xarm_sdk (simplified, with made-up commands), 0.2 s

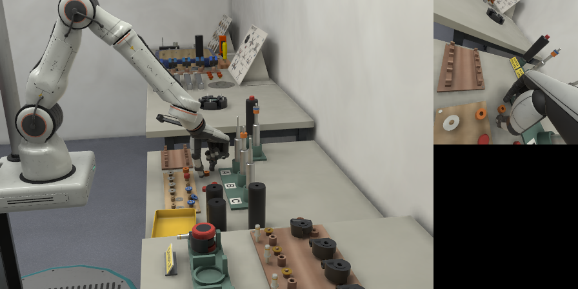R 572 79 24, 0 0 -100, 66 75 0, 23, tips 21 36 176, 21 98 178, 9 62 105, -14 57 93, -30 55 84. Base. Camera 425 -1483 701, 11 93 -35, 99 -13 -3
arm.set_servo_cartesian([571.8, 78.9, 24.0, -179.9, 0.0, 138.8])
arm.set_gripper_position(142)
arm.move_thumb(20.8, 35.8, 176.3)
arm.move_index(21.3, 98.0, 178.3)
arm.move_middle(9.0, 61.6, 105.4)
arm.move_ring(-14.0, 57.4, 93.4)
arm.move_little(-29.9, 55.5, 84.4)
base.move(0.0, 0.0, 0.0)

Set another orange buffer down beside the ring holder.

arm.set_servo_cartesian([571.7, 79.0, 22.4, -179.9, 0.0, 138.8])
arm.move_thumb(21.1, 35.8, 176.3)
arm.move_index(21.0, 97.1, 178.2)
arm.move_middle(8.7, 62.3, 105.2)
arm.move_ring(-14.1, 57.5, 93.2)
arm.move_little(-29.9, 55.9, 84.0)
